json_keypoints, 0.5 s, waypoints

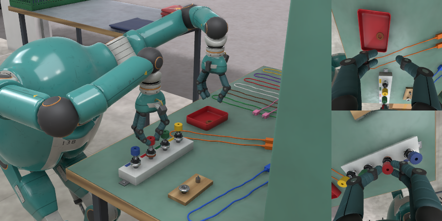R 436 32 101, 1 1 -100, -29 -96 -1, 17, tips 0 -18 145, 12 17 147, -12 17 146. L 427 349 126, 0 0 -100, 100 2 0, 40, tips 0 29 145, 12 -28 146, -12 -28 146. Base. Camera 1192 -771 704, -60 68 -42, 75 66 0
{"right": {"points": [435.7, 31.1, 220.7, 441.8, 49.6, 100.8, 430.9, 14.0, 100.6], "thumb": [0.0, -17.7, 145.2], "index": [11.5, 16.5, 146.7], "middle": [-11.5, 16.8, 146.4]}, "left": {"points": [426.3, 349.4, 246.2, 456.7, 349.6, 126.3, 396.8, 348.7, 126.1], "thumb": [0.0, 28.9, 145.1], "index": [11.5, -28.0, 146.4], "middle": [-11.5, -28.1, 146.3]}, "base": [0.0, 0.0, 0.000]}

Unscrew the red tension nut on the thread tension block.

{"right": {"points": [435.8, 31.1, 219.4, 443.6, 54.7, 99.6, 429.4, 8.7, 99.3], "thumb": [0.0, -23.0, 145.1], "index": [11.5, 21.5, 146.3], "middle": [-11.5, 21.0, 146.3]}, "left": {"points": [426.5, 349.3, 246.1, 456.8, 349.5, 126.2, 396.9, 348.6, 126.0], "thumb": [0.0, 28.6, 145.0], "index": [11.5, -27.3, 146.3], "middle": [-11.5, -27.4, 146.2]}, "base": [-0.2, 0.1, 0.000]}
